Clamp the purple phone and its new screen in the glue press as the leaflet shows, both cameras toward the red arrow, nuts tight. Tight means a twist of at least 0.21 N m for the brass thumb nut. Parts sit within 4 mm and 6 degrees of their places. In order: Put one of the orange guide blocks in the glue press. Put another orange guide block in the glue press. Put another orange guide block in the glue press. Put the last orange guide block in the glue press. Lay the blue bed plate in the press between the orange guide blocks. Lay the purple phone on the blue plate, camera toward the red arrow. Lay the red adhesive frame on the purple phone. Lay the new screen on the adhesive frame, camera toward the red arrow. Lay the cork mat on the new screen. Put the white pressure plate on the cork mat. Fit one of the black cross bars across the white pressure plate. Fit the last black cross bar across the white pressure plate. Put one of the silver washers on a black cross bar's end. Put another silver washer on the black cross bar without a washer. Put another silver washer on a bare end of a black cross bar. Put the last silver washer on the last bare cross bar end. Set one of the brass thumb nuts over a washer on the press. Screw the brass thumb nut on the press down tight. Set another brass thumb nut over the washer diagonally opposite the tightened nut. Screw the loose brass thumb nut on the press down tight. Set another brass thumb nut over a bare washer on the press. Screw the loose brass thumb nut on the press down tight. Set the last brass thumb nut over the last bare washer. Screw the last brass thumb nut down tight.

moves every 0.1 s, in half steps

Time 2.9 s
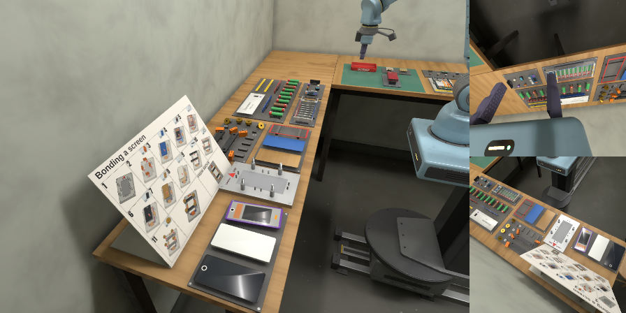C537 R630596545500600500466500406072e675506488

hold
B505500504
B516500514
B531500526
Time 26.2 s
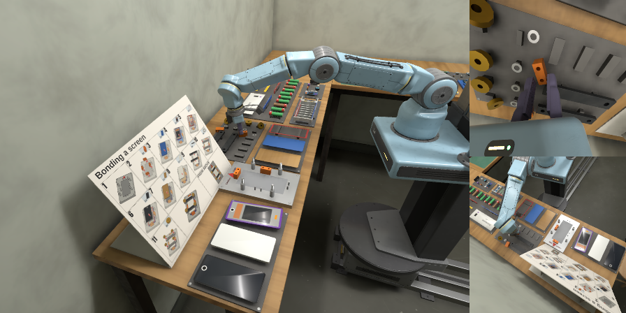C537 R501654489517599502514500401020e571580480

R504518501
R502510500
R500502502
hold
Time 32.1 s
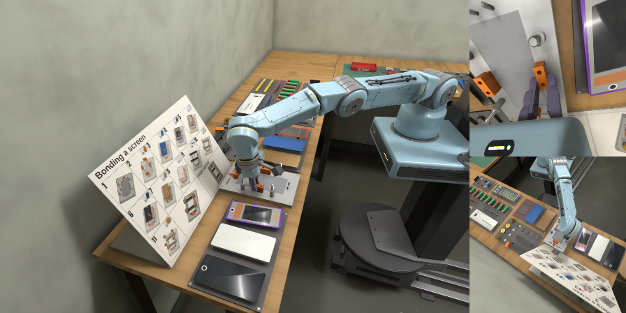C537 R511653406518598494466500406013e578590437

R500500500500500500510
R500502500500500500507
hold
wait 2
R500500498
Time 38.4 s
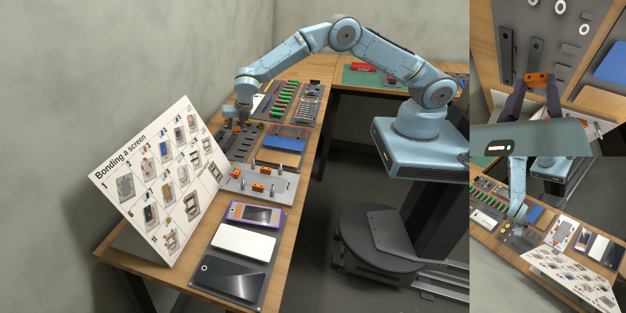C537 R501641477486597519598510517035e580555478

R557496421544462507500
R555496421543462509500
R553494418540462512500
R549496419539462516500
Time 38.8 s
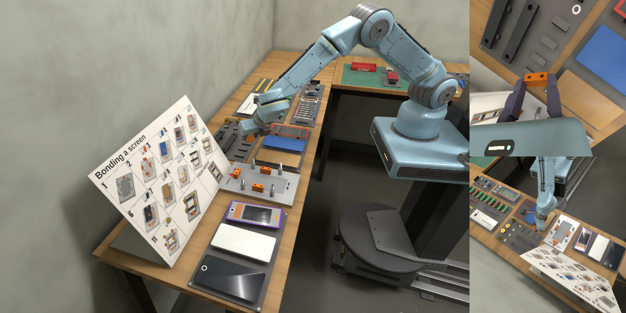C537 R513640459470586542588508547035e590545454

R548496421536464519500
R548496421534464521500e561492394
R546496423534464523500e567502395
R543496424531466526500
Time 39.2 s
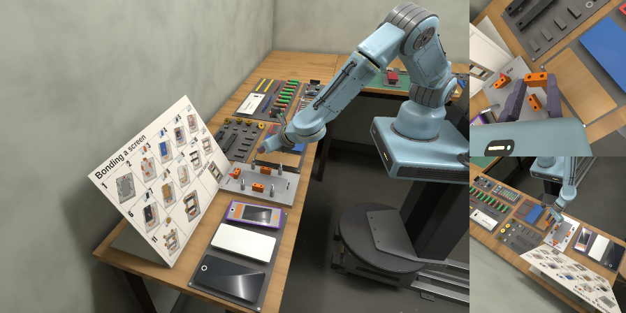C537 R523639442444566550570505571035e604543430

R544496420528466528500
R547496417528466530500
R548498413525464533500
R549500411524464535500
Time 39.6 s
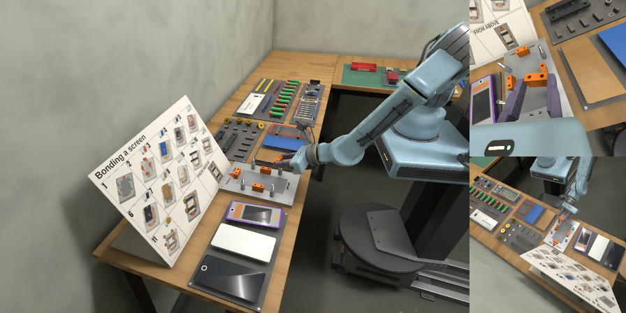C537 R534638423419540542547503588035e623550405

R544508422521466532500
R528534447513478522500
R512552476506490510500
R502544492
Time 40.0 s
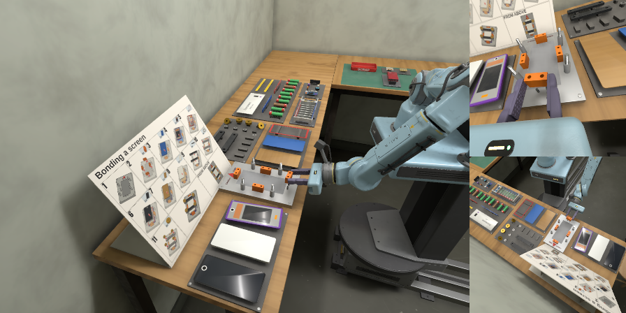C537 R539644414409525533534500594035e633563393

R500524498
R500510500500500500500
hold
hold
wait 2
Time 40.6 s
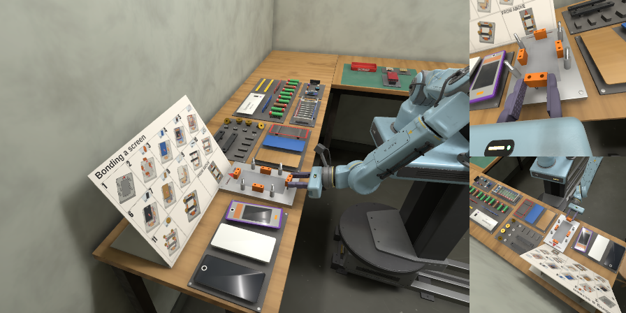C537 R540647414409525533534500594035e632566392

hold
R500498500500494500500
R500498502498488500500
R500498502499486498500
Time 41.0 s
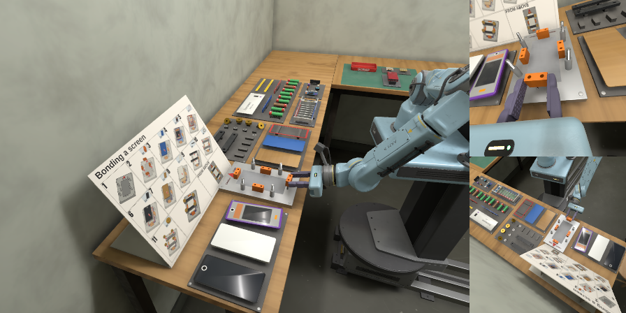C537 R540647414407525528529501596035e632565392

R500500502499488498500
R500504500
R500508500500498500500
R500510500
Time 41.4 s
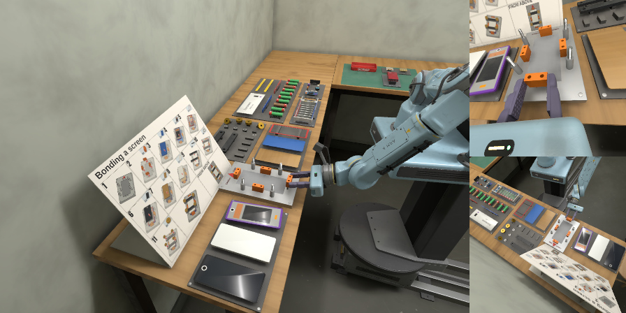C537 R539648414406526523524501597035e631565393

R500510500
R500512500
R502514500
R502512500
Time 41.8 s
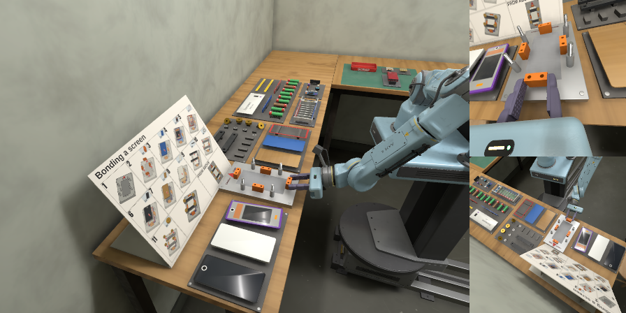C537 R539650414406526523524501597035e631567392

R502510500
hold
hold
R502500500500500500510
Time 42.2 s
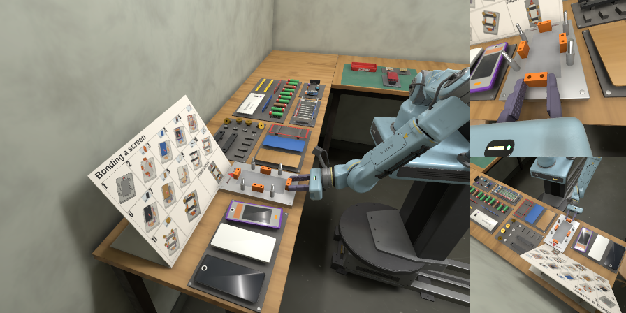C537 R539651414406526523524501597035e630568392

R502500500500500500507
hold
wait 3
R500498502
R501482504
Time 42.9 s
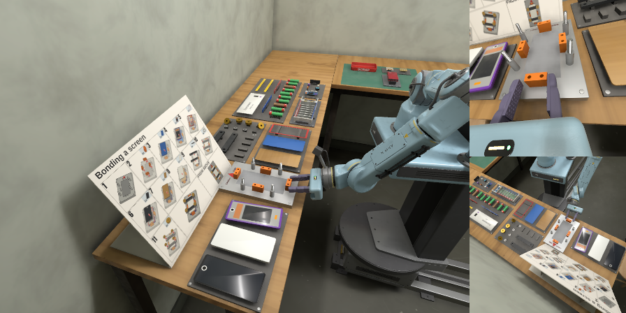C537 R539651414406526523524501597042e630568392

R501458504498500500472
R504458526483514494500
R507480562459534484500
R508496584440544483500
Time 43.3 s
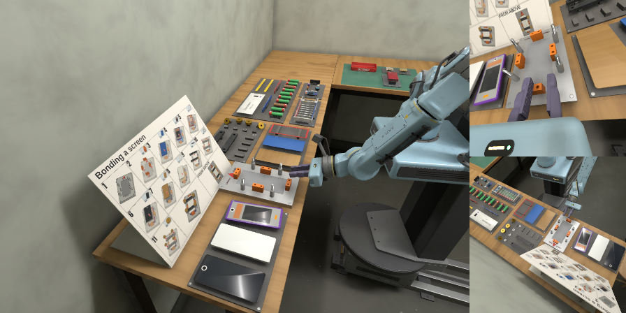C537 R540644421411535529536513592017e628555400

R510502591433550488500e444428585
R512506592431552497500
R510504591432550508500
R508502593435550521500
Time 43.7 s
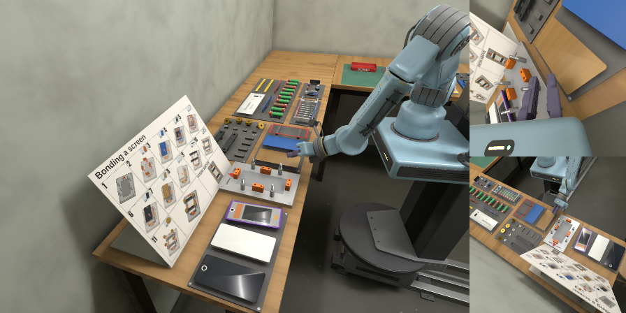C537 R543645438424553536563548561014e615541419

R508500593437552532500
R507500590444552542500
R506502592454552552500e453522534
R506510586462548552500e453540513
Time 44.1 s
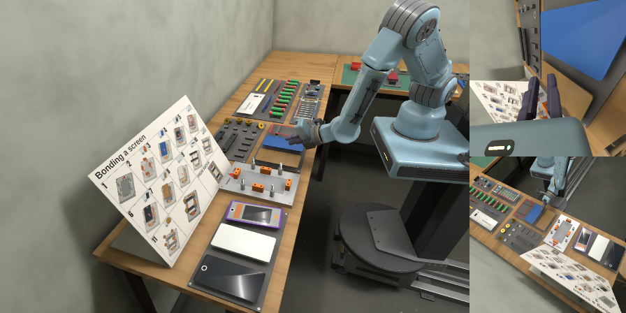C537 R544645462424547544553585500014e604541433

R505518571472540547500
R503518548484526531500
R501514519495510513500
R501508502
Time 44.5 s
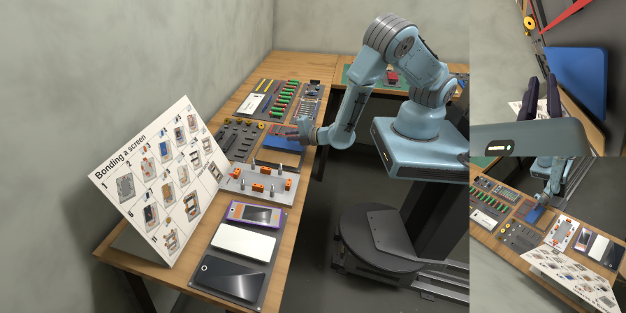C537 R545648472423536553529593479014e596549433

hold
hold
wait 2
R498502500
R497514503
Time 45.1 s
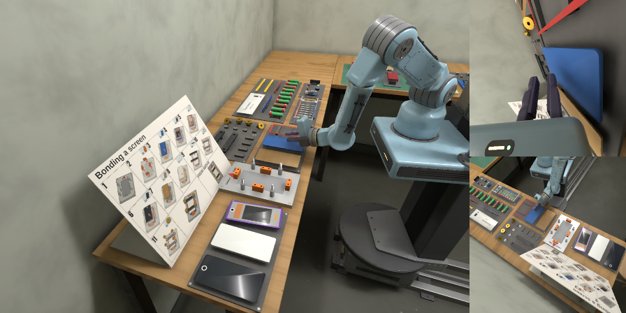C537 R545649472423536553529593479014e596550433

R497524505
R497518503
R500506500
R502502500
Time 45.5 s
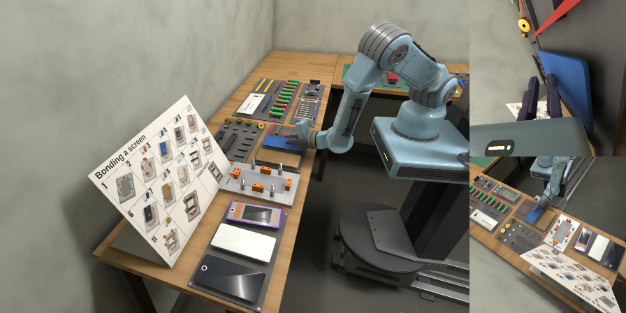C537 R545652473423536553529593479014e594553432

R504502499
R511502497
R520502493
R525502492
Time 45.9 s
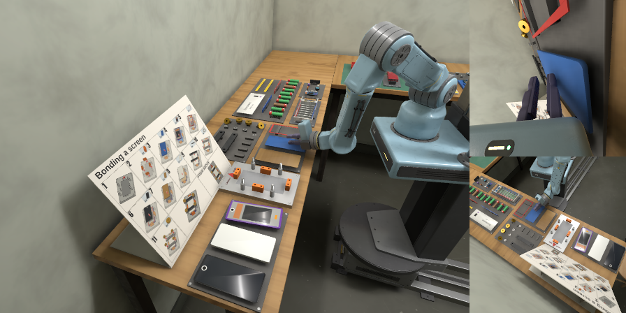C537 R548652472423535553529594480014e595553431

R525500490
R523502489
R521502491
R513502497
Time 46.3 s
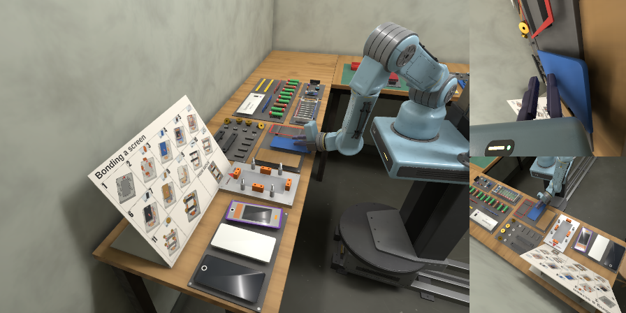C537 R552652470423535554529594480014e596553429

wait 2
R500500500500500500500
R500494500
R505490495
R529490476506492508500
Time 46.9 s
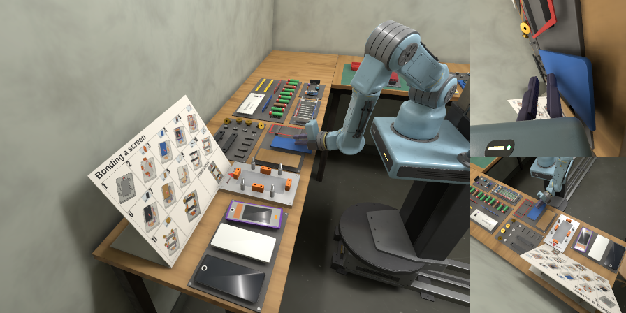C537 R553651470423535554529594480014e597552429

R552494455512484519500
R565496446513482524500
R564498450513482524500
R547508460511484521500
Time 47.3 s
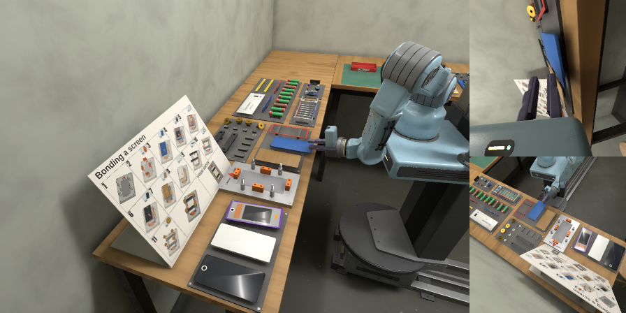C537 R566650459413518545516598491014e605563411

R527520474510486519500
R509524488507490514500
R501520496504496507500
R498512500
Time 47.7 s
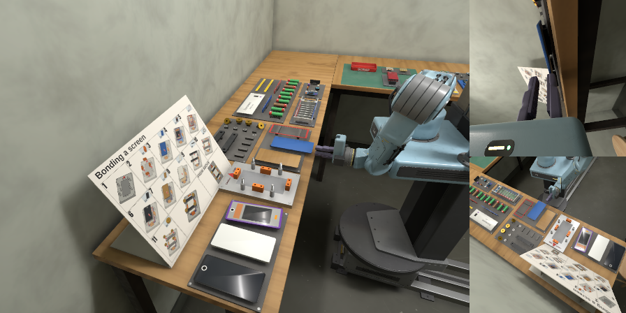C537 R569655456408506539506600497014e609577401

hold
hold
hold
R495508503
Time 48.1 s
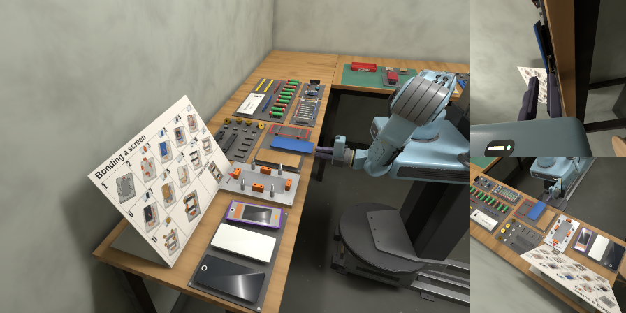C537 R569655456408506539506600498014e609577401

R489512503501500502500
R482510506
R479504509
R479502511
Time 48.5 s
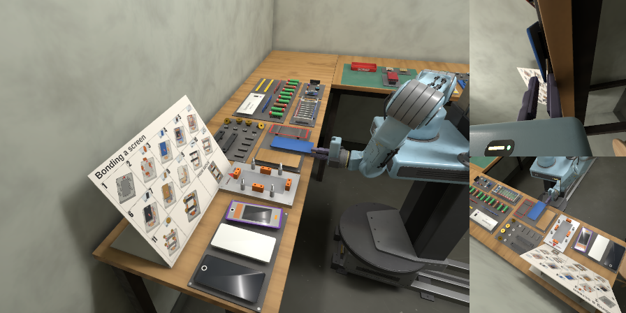C537 R565657457408505540504600498014e607580402

R479502509
R486502505
R491502502500500498486
R493498502
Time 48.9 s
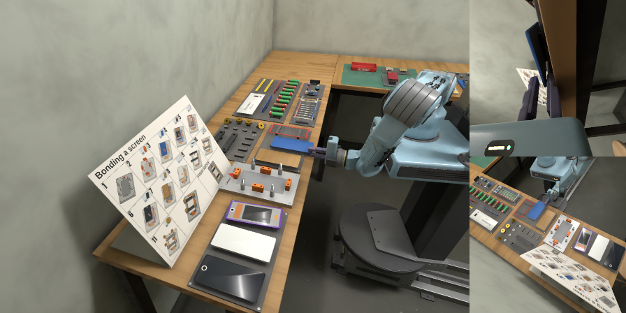C537 R564657458408505539505600499011e606580403

R493494502
R493490502
R493488502
R498494501
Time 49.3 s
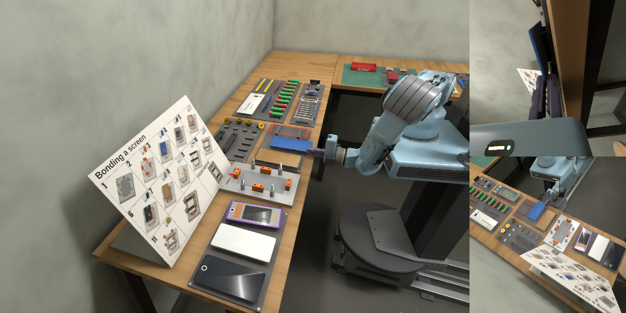C537 R563655458408505539505600499003e606578404

R502498500498500500500
hold
hold
R497474495
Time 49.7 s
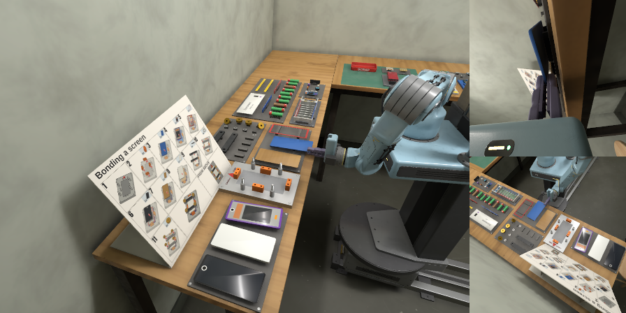C537 R563654458408505539505600499003e606578404

R491448485
R479444462
R466456438
R455466423
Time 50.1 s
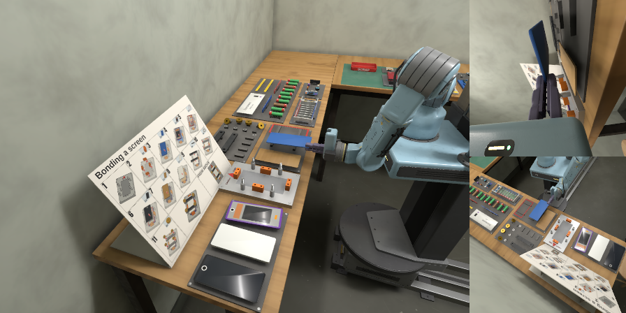C537 R557643448408506540505600498003e611562407

R450474418500500500500
R449482415
R449486413
R451492414
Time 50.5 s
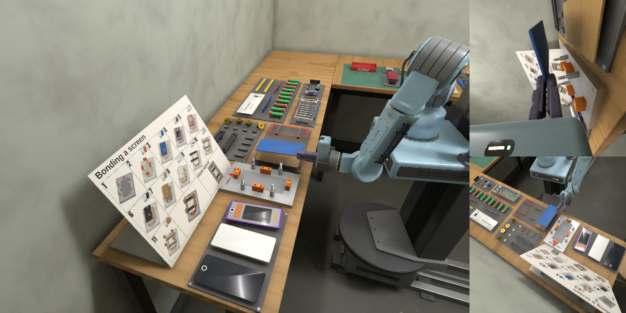C537 R546639429409506540506600498003e614557407

R450494411500500500500
R448498411
R449502415
R457508425500498498500
